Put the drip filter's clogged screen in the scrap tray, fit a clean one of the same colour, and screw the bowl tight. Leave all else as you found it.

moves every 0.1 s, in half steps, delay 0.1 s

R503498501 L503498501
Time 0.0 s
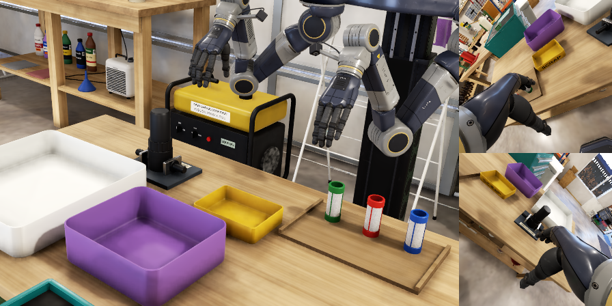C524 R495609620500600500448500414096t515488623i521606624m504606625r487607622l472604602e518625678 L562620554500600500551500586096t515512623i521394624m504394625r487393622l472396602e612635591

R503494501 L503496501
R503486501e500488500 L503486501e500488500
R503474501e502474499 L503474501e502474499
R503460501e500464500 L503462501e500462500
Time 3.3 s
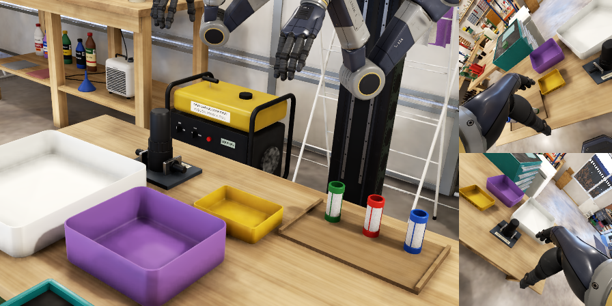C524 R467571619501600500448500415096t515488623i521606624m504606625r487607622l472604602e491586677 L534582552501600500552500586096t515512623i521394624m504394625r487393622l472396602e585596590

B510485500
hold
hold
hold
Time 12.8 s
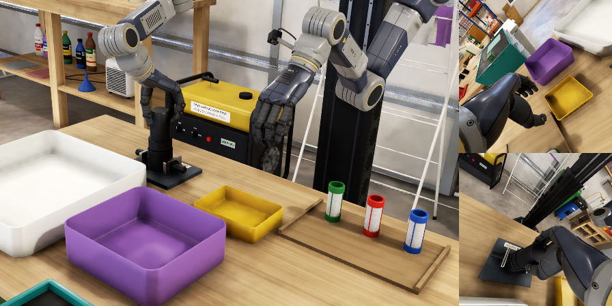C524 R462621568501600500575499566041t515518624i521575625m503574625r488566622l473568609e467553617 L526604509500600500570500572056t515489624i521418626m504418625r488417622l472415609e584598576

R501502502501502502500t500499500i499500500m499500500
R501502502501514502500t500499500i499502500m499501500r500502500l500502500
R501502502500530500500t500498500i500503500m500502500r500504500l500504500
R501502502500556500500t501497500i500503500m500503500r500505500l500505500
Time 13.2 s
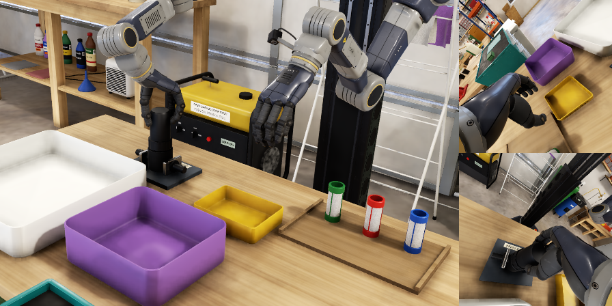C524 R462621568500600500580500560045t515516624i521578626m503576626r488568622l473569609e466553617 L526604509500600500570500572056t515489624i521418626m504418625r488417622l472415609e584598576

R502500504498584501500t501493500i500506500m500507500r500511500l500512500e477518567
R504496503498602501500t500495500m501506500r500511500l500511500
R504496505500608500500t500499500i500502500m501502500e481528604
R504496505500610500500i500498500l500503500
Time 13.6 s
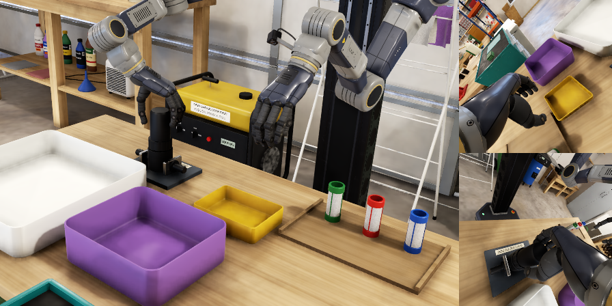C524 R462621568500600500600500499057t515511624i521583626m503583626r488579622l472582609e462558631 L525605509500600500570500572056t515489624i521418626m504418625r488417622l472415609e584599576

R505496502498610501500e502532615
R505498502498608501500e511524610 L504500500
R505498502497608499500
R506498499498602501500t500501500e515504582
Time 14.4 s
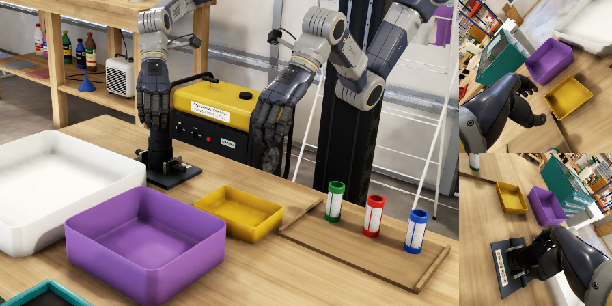C524 R463621568500600501503501400053t515513624i521581626m504581626r488581622l472584609e466566671 L526604509500600500570500572056t515489624i521418626m504418625r488417622l472415609e584598576

R504498498500586500500
R502498499500594500500
R502498499501600502500
R502500499503604501500
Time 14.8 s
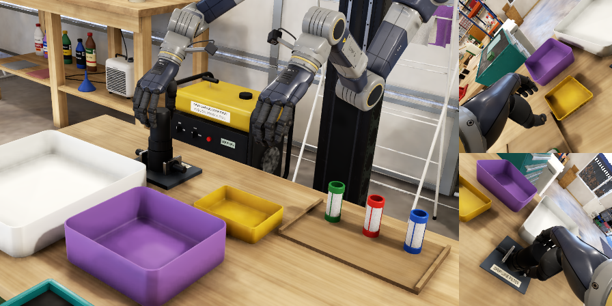C524 R463621568501600499440500420053t515513624i521581626m504581626r488581622l472584609e475582669 L525604509500600500570500572056t515489624i521418626m504418625r488417622l472415609e584598576

R502500499503608501500e514534400
R503502501503610501500e501510391
R503502501503602501500
R503500501503580501500
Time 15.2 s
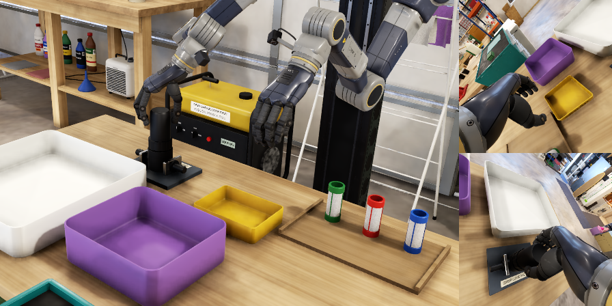C524 R462621567500600499401500489053t515513624i521581626m504581626r488581622l472584609e478589649 L525605509500600500570500572056t515489624i521418626m504418625r488417622l472415609e584598576

R505500502503556501500e506496439
R505498502503528501500
R504498503
hold
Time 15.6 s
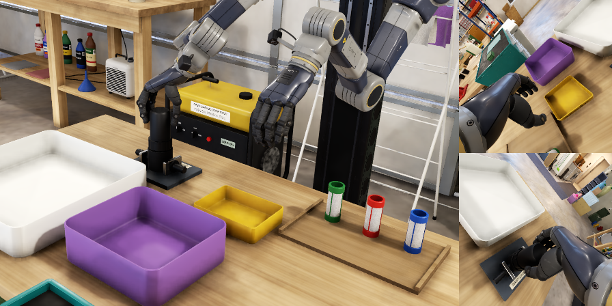C524 R463621567500600500403500523053t515513624i521581626m504581626r488581622l472584609e479589637 L526605509500600500570500572056t515489624i521418626m504418625r488417622l472415609e584599576

hold
Rt500506500i500494500m500494500r500494500l500495500
R503500501500496500500t500508500i500491500m500491500r500492500l500493500
R503498501500492500500t500510499i500495499m500497499r500495500
R503498501500484500500t501521495i500490498m501496498r500497500l500496500
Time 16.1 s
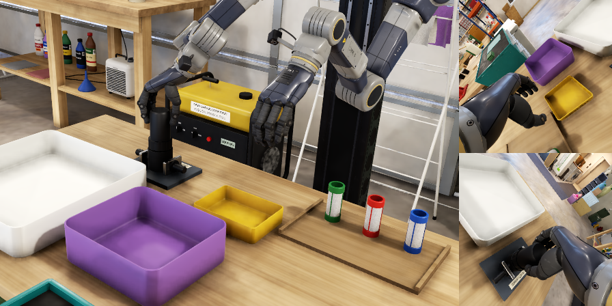C524 R462621567500600500402500522045t515517625i521577626m504577626r488576622l472579609e479589637 L525605509500600500570500572056t515489624i521418626m504418625r488417622l472415609e584599576

R503498501500466500500t502534490i500483496m501493497
R503498501500448500500t503534489i500481496m501491498
R501498502500424500500t503535488i499478495m500488497r500497500l500497500e485492576
R501498502500404500500i499478495
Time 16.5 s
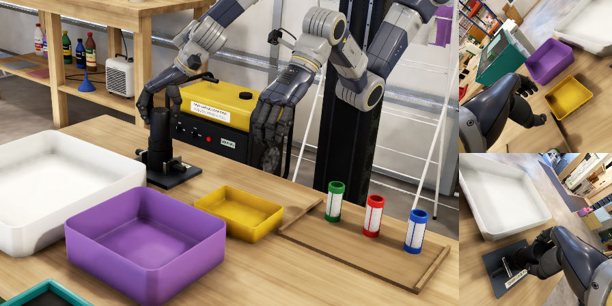C524 R463621567500600500400500498041t515520624i521577625m504577625r488573622l472575609e479589643 L526604509500600500570500572056t515489624i521418626m504418625r488417622l472415609e584599576

R501498502500396500500e486474600
R502498504499394498500
R502498504497398499500e477448577
R504498503497402499500
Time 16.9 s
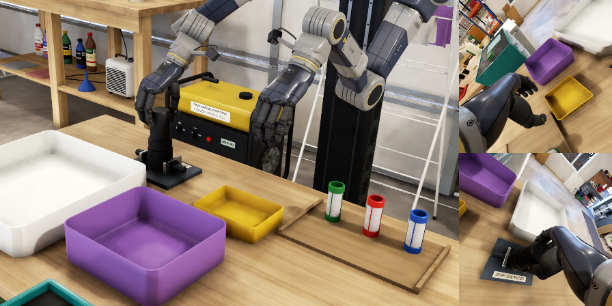C524 R463621568500600501429501429041t516521624i521577625m503576625r488571622l472573609e475584664 L525604509500600500570500572056t515489624i521418626m504418625r488417622l472415609e584598576

R504498503500408500500
R502498504500412500500
R501498502499414498500
R501498502499416498500
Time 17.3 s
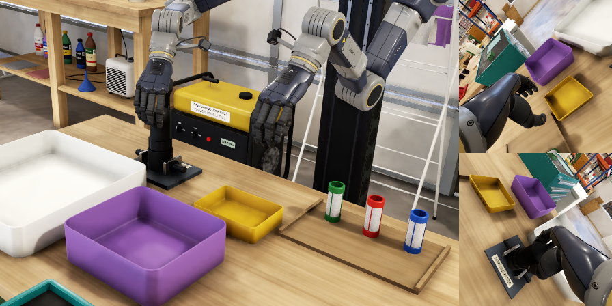C524 R463621568499600501492501400041t516521624i520578625m503576625r488571622l472573609e469571672 L525605509500600500570500572056t515489624i521418626m504418625r488417622l472415609e584598576

R501498502500416500500
R501498502500408500500
R501498502500400500500t501533489
R501498502500396500500e478472399
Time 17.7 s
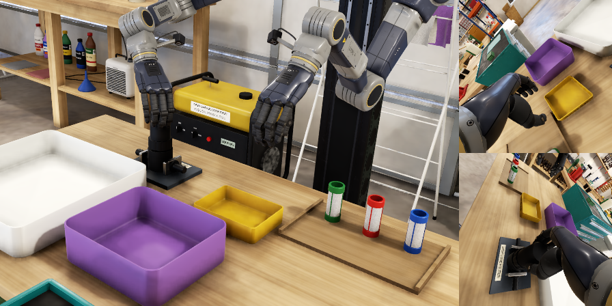C524 R462621568500600500555500417041t516521624i520578625m503577625r488571622l472573609e465568663 L525605509500600500570500572056t515489624i521418626m504418625r488417622l472415609e584598576

R501498502500394500500
R501498502500394500500
R503498501500394500500e505462382
R503498501501394502500
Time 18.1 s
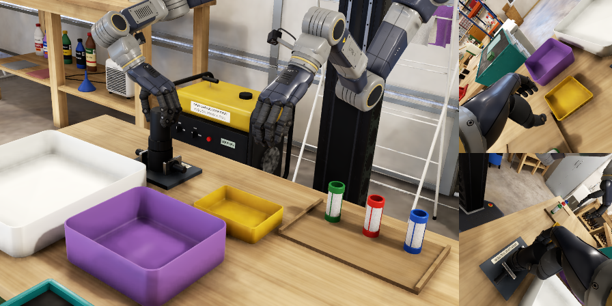C524 R462621568501600500598499481041t515521624i521578625m503577625r488571622l472573609e462562640 L525605509500600500570500572056t515489624i521418626m504418625r488417622l472415609e584598576

R503498501501396502500
R503498501500414500500e523474424
R504496503500436500500
R502498504501462502500
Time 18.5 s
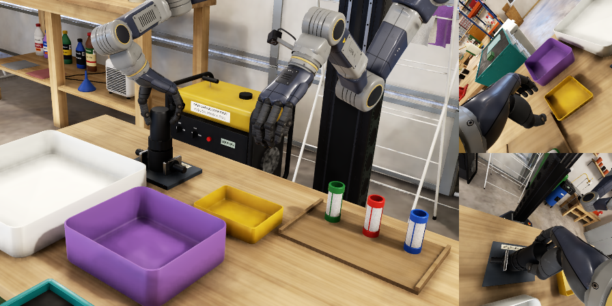C524 R462621568501600500585499553041t515521624i521577625m503577625r488571622l472573609e466555620 L525605509500600500570500572056t515489624i521418626m504418625r488417622l472415609e584599576

R502498504501486502500
hold
hold
R502498504500502500500t502521495i500486498m501493499
R502498504500508500500t500504500i500498500m500499500
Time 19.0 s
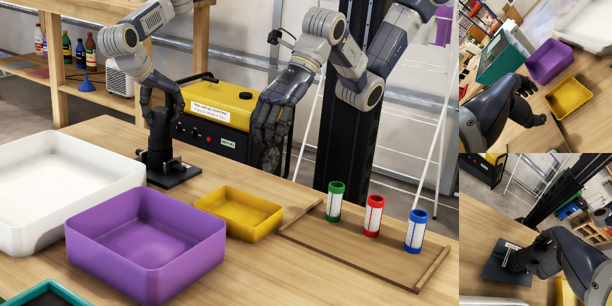C524 R462621568500600500575500567041t515521624i521577625m503577625r488571622l472573609e467554617 L525605509500600500570500572056t515489624i521418626m504418625r488417622l472415609e584599576

R504498503500522500500t500499500i500501500m500501500r500501500l500501500
R504498503499538503500t500498500i500503500m500502500r500503500l500503500
R504498505499568503500t501497500i500504500m500503500r500505500l500505500e481512549
R504500505500594500500t501493500i500505500m500505500r500508500l500508500
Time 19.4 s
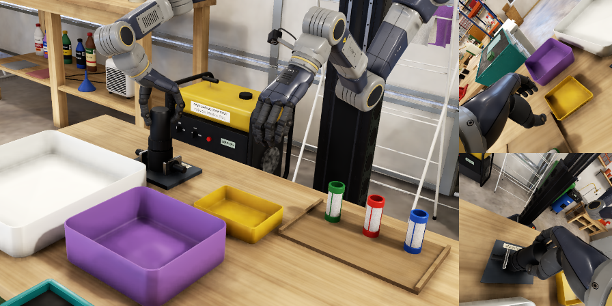C524 R462621568500600500584500554046t514518624i521579625m503579625r488572622l472574609e466556620 L526605509500600500570500572056t515489624i521418626m504418625r488417622l472415609e584599576

R503500505499606498500t501494500i500502500m500503500r500508500l500507500
R504498503500610500500t501497500i500499500m501500500l500505500e490538609
R505498502498610501500e497532613
R507498501498608501500i500498500
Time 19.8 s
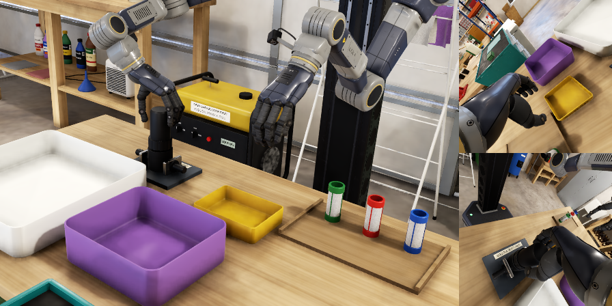C524 R462621569500600501598500480055t515512624i521583626m504582625r488581622l472582610e462562640 L525605509500600500570500572056t515489624i521418626m504418625r488417622l472415609e584598576

R506498499497608499500t500501500e518530607
R504498498497608499500
R504498500500602500500
R506498499500594500500e523520553
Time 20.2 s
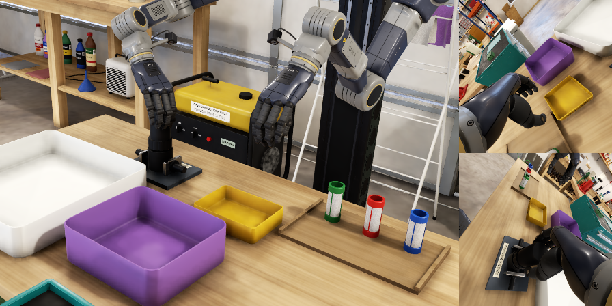C524 R462621568500600501552501415053t515513624i521581626m504581626r488581622l472583610e465568663 L526605509500600500570500572056t515489624i521418626m504418625r488417622l472415609e584598576

R506498499498588501500e539554530
R506498499498588501500e545568510
R504498498500588500500
R502498499500592500500
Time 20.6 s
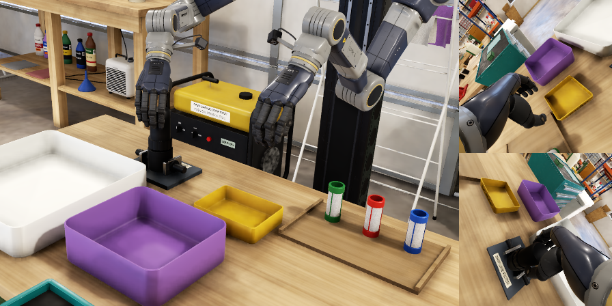C524 R463621568500600500485500401053t515513624i521581626m504581626r488581622l472583610e472577671 L525605509500600500570500572056t515489624i521418626m504418625r488417622l472415609e584598576

R504500498501598502500
R503500496501604502500
R501498497501606502500e515534406
R503500501503608501500e501510397
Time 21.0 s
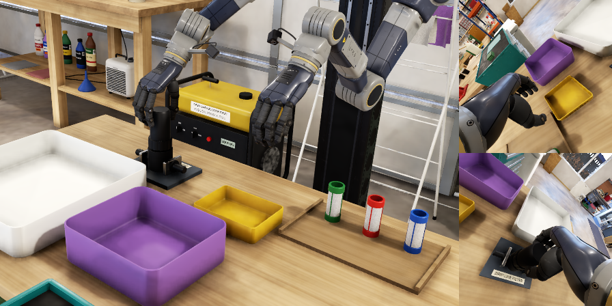C524 R463621568501600499423500436053t515513624i521581626m504581626r488581622l472583610e479589662 L525604509500600500570500572056t515489624i521418626m504418625r488417622l472415609e584598576

R503502501503606501500e499498392
R503500501503588501500
R504500503503564501500
R504500503503536501500
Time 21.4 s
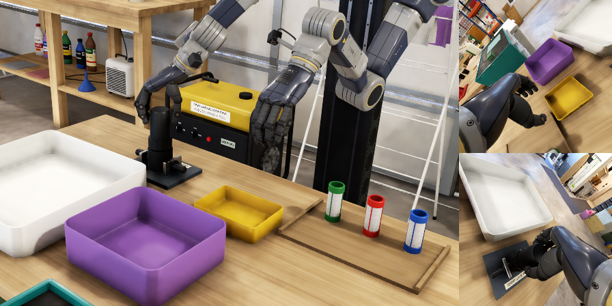C524 R462621567500600499400500507053t515513624i521581626m504581626r488581622l472583610e480590641 L525605509500600500570500572056t515489624i521418626m504418625r488417622l472415609e584598576

hold
hold
hold
Rt500503500i500497500m500496500r500497500l500498500
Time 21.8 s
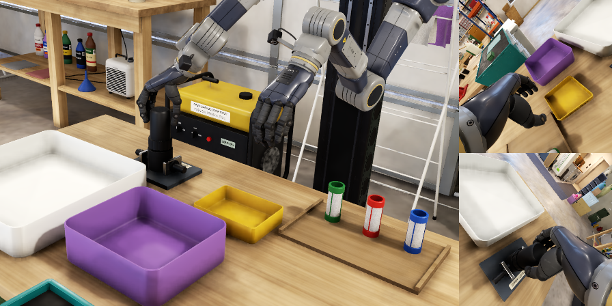C524 R462621567499600500403499523053t515513624i521581626m504581626r488581622l472583610e481591636 L526604509500600500570500572056t515489624i521418626m504418625r488417622l472415609e584598576

R503498501500496500500t500512500i500488500m500488500r500488500l500489500
R503498501500490500500t500509499i500496499m500498499r500494500l500494500
R503498501500484500500t501520496i500491498m500496498r500496500l501496500e491496513
R504498500500468500500t502533490i499485496m500493497
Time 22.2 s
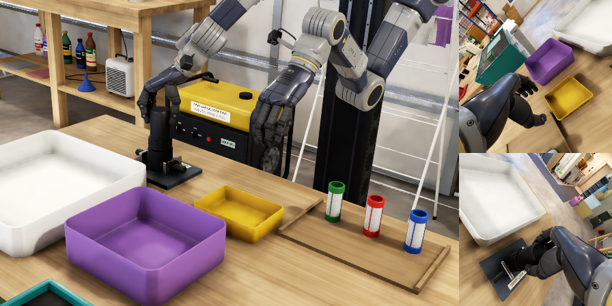C524 R462621567500600500402500518044t516518624i521577625m504577625r488573622l472576610e481591637 L525605509500600500570500572056t515489624i521418626m504418625r488417622l472415609e584598576

R501498502500448500500t502534489i499481496m500490497
R501498502500424500500t502534489i499479495m500488497r500498500l500498500e490494576
R502496504500404500500i500478495l500497500
R502496504500396500500r500498500e486478600
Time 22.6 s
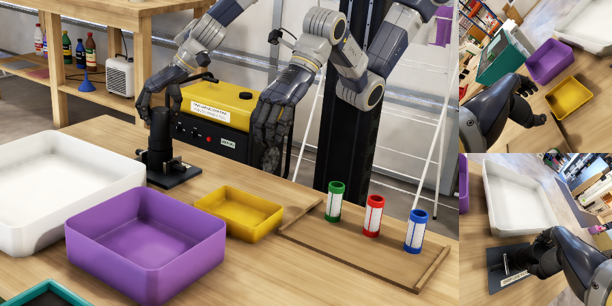C524 R463621567500600501404500471041t516521624i520577625m503577625r488572622l473574610e479590648 L526604509500600500570500572056t515489624i521418626m504418625r488417622l472415609e584598576

R502498504500394500500m501488497
R502498504499398498500
R502498504499402498500e471444554
R502498504499408498500
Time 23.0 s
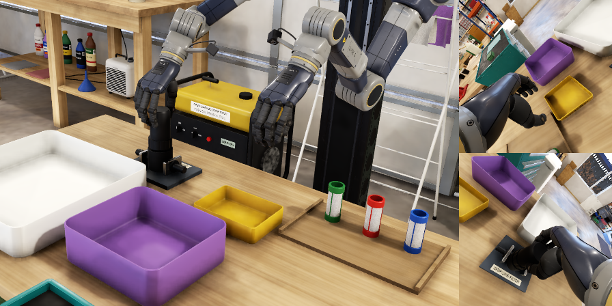C524 R463621568500600501452501412041t516521624i521577625m504577625r488571622l473572610e476583667 L525605509500600500570500572056t515489624i521418626m504418625r488417622l472415609e584598576

R501498502499414498500
R501498502499416498500
R501498502498414501500
R501498502498412501500
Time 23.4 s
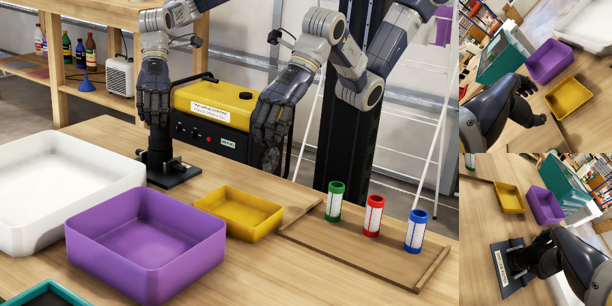C524 R463621568500600501516501401041t516521624i521577625m504577625r488571622l473572610e469573670 L525604509500600500570500572056t515489624i521418626m504418625r488417622l472415609e584598576

R501498502499406498500
R501498502501398497500e474472413
R501498502500394500500
R501498502498394501500
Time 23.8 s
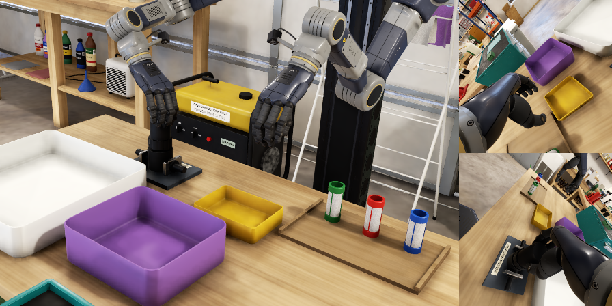C524 R462621568500600500578500438041t516521624i521577625m503577625r488571622l473572610e464568657 L525604509500600500570500572056t515489624i521418626m504418625r488417622l472415609e584598576

R503498501500396500500e493458388
R503498501501396502500
R503498501501394502500t501534489
R503498501500396500500
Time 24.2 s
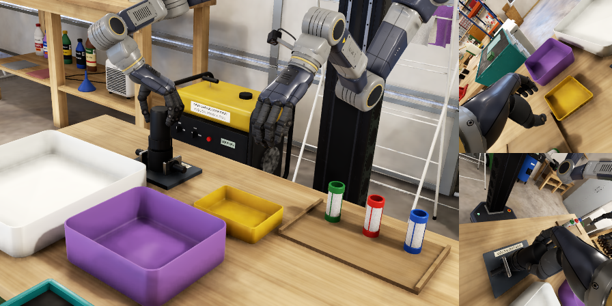C524 R462621568500600500599500513041t515521624i521577625m503577625r488571622l473572610e462560634 L525605509500600500570500572056t515489624i521418626m504418625r488417622l472415609e584598576

R503496501500416500500e521474423
R503496501501438502500
R504498503501466502500
R504498503500488500500
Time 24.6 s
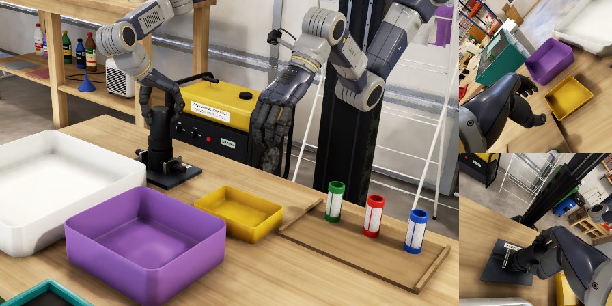C524 R462620568500600500577500564041t515521624i521576625m504577625r488571622l473572610e466555618 L525605509500600500570500572056t515489624i521418626m504418625r488417622l472415609e584598576

hold
hold
R504498503500504500500t502527492i499483497m501490498
R504498503500508500500t500511498i500494499m500496499
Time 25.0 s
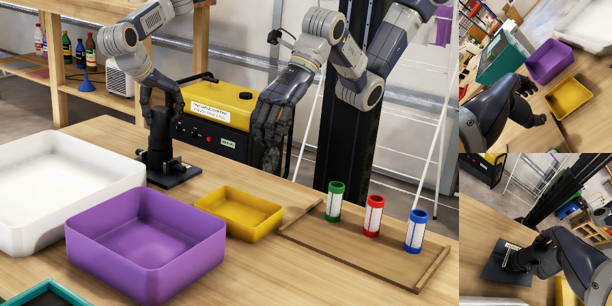C524 R462620568501600500576500565041t514520624i521576625m504577625r488571622l473572610e467555617 L525605509500600500570500572056t515489624i521418626m504418625r488417622l472415609e584598576

R504498503500520500500t500499500i500501500m500501500r500501500l500501500
R504498503500536500500t501498500i500502500m500502500r500502500l500502500
R504498503501566502500t501498500i500503500m500503500r500504500l500504500e486512545
R504498505501594502500t501497500i500504500m500504500r500505500l500505500
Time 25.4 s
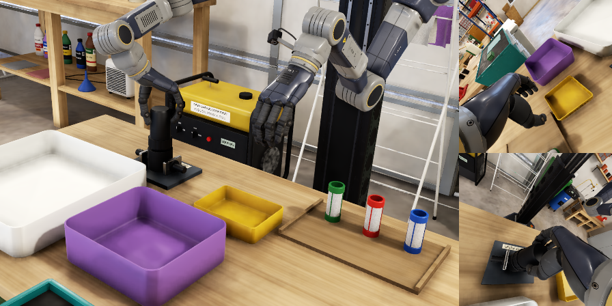C524 R462620568500600500588500548046t514517624i522579625m504579625r488572622l473574610e466556620 L526605509500600500570500572056t515489624i521418626m504418625r488417622l472415609e584598576

R504498505498606501500t501493500i500505500r500509500l500508500e480530601
R504498503498610501500t501494500i499501500m500499500
R505498502499610498500t501497500m500499500r500504500
R504498500497608499500t500501500l500502499e512540608
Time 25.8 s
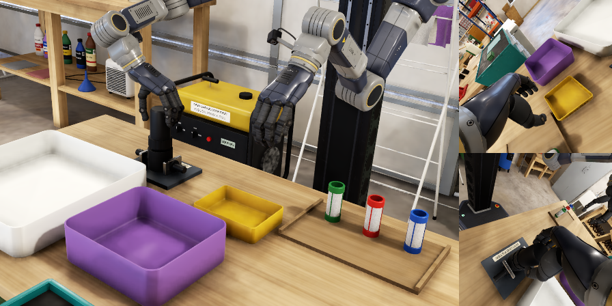C524 R462621569500600501595501470055t515511624i521582625m504581625r488581622l473582610e462562641 L525604509500600500570500572056t515489624i521418626m504418625r488417622l472415609e584598576

R504496500498608501500i500499500
R504496500500608500500t500501500l500501500e523522593
R506498499498602501500
R506500499498596501500e536542552
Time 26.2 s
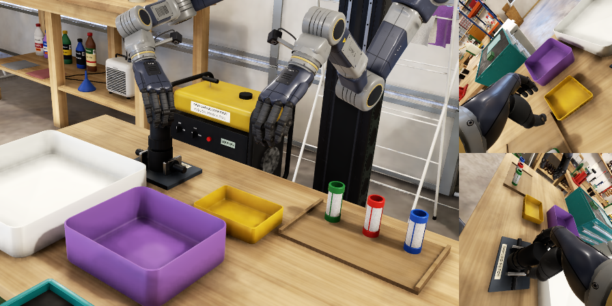C524 R462620569500600501543501410053t515513624i521581625m504581625r488581622l473584609e466569663 L525604509500600500570500572056t515489624i521418626m504418625r488417622l472415609e584598576

R506500499500592500500e550570525
R504498498500592500500
R504498498500592500500
R504498498501596502500
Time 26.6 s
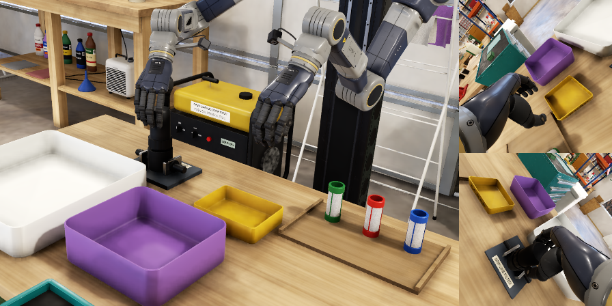C524 R463620568501600500474500403053t515513624i521581625m504581625r488581622l473584609e474581670 L525605509500600500570500572056t515489624i521418626m504418625r488417622l472415609e584598576

R502498499501602502500
R501498497501606502500
R502500499503608501500e511528404
R502502499503610501500
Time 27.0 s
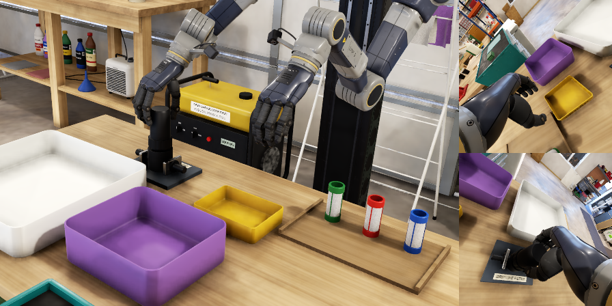C524 R463620568501600499414500449053t515513624i521581625m504581625r488581622l473584609e481591660 L525605509500600500570500572056t515489624i521418626m504418625r488417622l472415609e584598576

R502500499503602501500e505502395
R504500503503580501500
R504498503503554501500
R504500503503526501500
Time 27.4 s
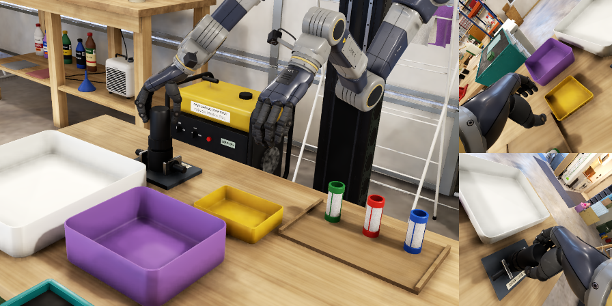C524 R462620567500600499401500515053t515513624i521581625m504581625r488581622l473584609e483593640 L525605509500600500570500572056t515489624i521418626m504418625r488417622l472415609e583598576

R503498501503508501500
R503498501
hold
Rt500506500i500494500m500494500r500494500l500495500
R503500501500498500500t500509500i500491500m500491500r500492500l500494500
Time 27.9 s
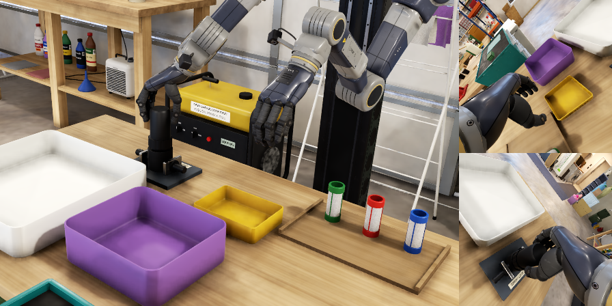C524 R462620567500600500402500522053t515513624i521581625m504581625r488581622l473584609e483592636 L525605509500600500570500572056t515489624i521418626m504418625r488417622l472415609e584599576

R503498501500496500500t501511499i500495500m500497500r500495500l500494500
R503498501500490500500t502523495i500489498m500496498r500497500l500496500
R503498501500480500500t503536489i499482496m500493497
R501498502498464501500m501491497e492498535
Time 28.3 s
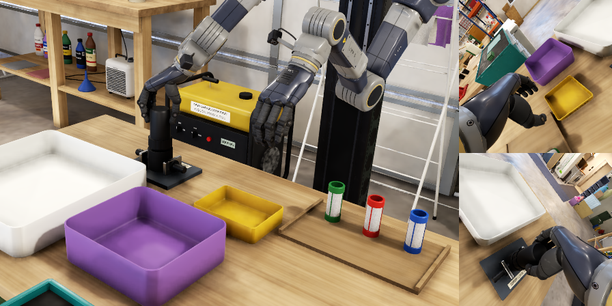C524 R463620567500600500402500518043t515518624i521577625m504577625r488574622l473577609e483592637 L526605509500600500570500572056t515489624i521418626m504418625r488417622l472415609e584599576

R501498502498444501500t503535489i500479495m501489498r500497500l500497500
R501498502500420500500i500478495
R501498502500402500500e491492593
R501498502500394500500
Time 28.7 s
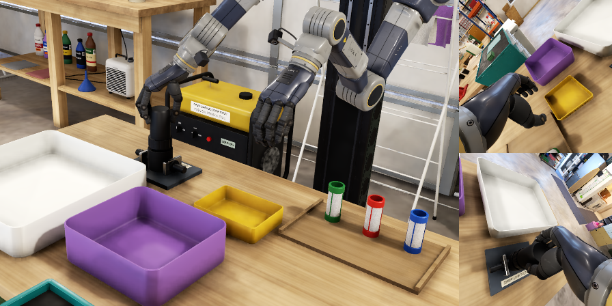C524 R463620568500600500403500477041t515520624i521577625m504576625r488571622l473573609e482593649 L526604509500600500570500572056t515489624i521418626m504418625r488417622l472415609e584598576

R502498504500394500500e484470586
R504498503499398498500
R504498503499400498500
R504500503499404498500
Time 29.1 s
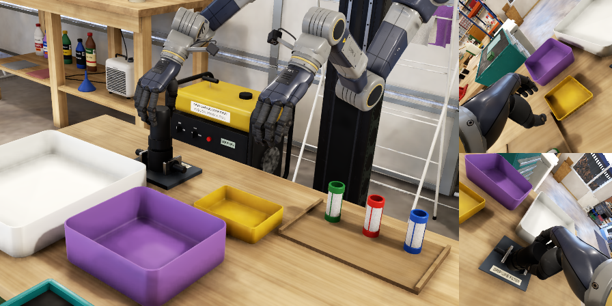C524 R463620568500600501448501414041t516520624i521577625m504576625r488571622l473573609e478587667 L525605509500600500570500572056t515489624i521418626m504418625r488417622l472415609e584598576

R504500503499408498500
R502498504499408498500
R501498502499406498500
R503498501499402498500t501534489
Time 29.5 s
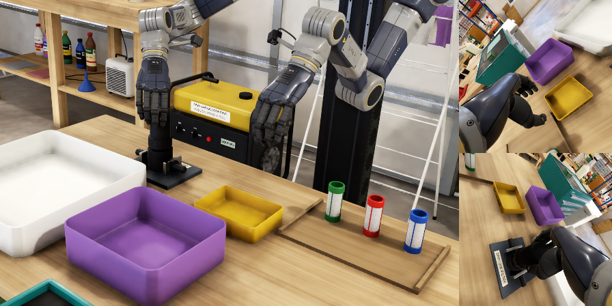C524 R462620568500600500526501403041t516520624i521577625m504576625r488571622l473573609e469575666 L525605509500600500570500572056t515489624i521418626m504418625r488417622l472415609e584598576

R504498503500398500500e466464421
R501498502500396500500
R501498502500394500500
R503498501500394500500e486456389
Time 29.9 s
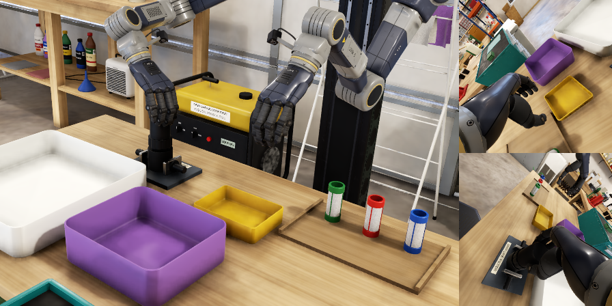C524 R462620568500600500580500441041t514520624i521577625m504577625r488571622l473573609e464570653 L525605509500600500570500572056t515489624i521418626m504418625r488417622l472415609e584598576

R503498501500396500500t504533489i499479495
R503498501501396502500t503529491i499481496m501490497
R503498501501396502500t503526493i499483496m501491497e518458400
R503498501500410500500t503530491i500481496m501490497
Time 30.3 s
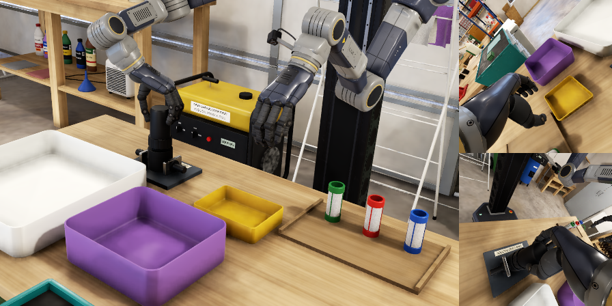C524 R462620568500600500599500516041t514520624i521577625m504577625r488571622l473573609e464561630 L525605509500600500570500572056t515489624i521418626m504418625r488417622l472415609e584599576

R504498503500430500500t504534489i500479495m501489497
R504498503501458502500t503531491i500481496m500490498
R502498504501484502500t502526493i499483497m500492498
R503498505500496500500t502530491i499481496m500490498
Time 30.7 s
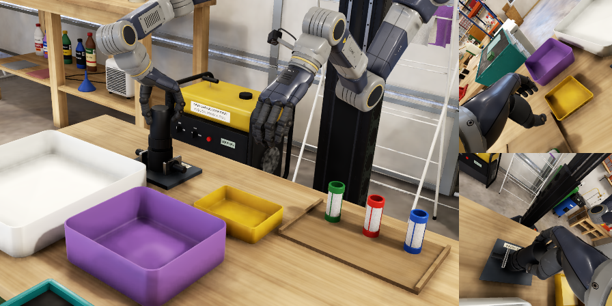C524 R462620568500600500576500565041t515520624i521577625m504576625r488571622l473573609e467556618 L525605509500600500570500572056t515489624i521418626m504418625r488417622l472415609e584598576

Rt503533489i499479495m501489497
R504498503t503535489
hold
hold
